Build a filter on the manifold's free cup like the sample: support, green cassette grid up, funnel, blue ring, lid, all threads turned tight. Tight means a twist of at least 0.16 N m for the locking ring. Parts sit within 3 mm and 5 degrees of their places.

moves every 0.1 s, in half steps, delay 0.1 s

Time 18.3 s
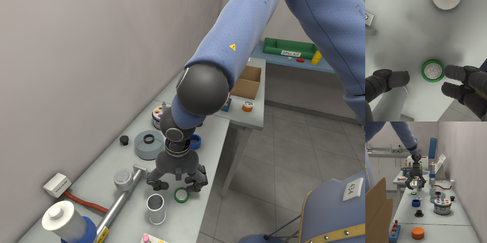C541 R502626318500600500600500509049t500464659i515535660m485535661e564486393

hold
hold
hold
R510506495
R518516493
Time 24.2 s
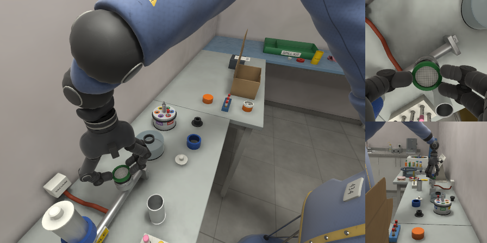C541 R464604316500600500584500554039t500469659i515530660m485530660e557479369

R500510498
R500510498
R502508498
hold
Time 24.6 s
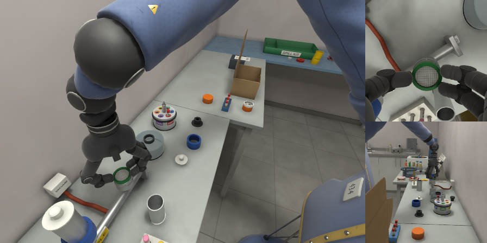C541 R464606316499600500584501554039t500469659i515530660m485530660e556480370

R500498498
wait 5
Rt500503499i500498499m500498499
R502498496t500501500i500499500m500499500
Rt500498500i500501500m500501500
Rt500497500i500503500m500503500
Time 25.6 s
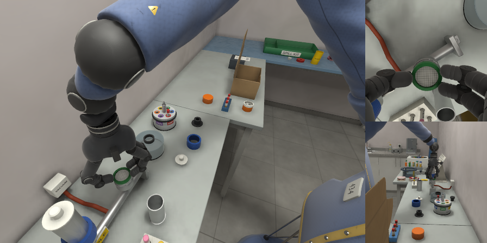C541 R464607316499600500584501554039t500468659i515530660m485530660e556480371

Rt500495500i500505500m500505500
Rt500495502i500506503m500506503
hold
hold
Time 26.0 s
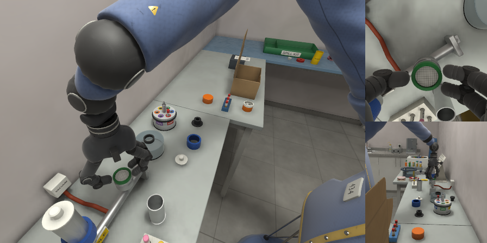C541 R464607316499600500584501554049t500463660i515535662m485535662e556480371

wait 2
R502486498
R502462498502500498500
R519450485502498498500
R554464459500494498500
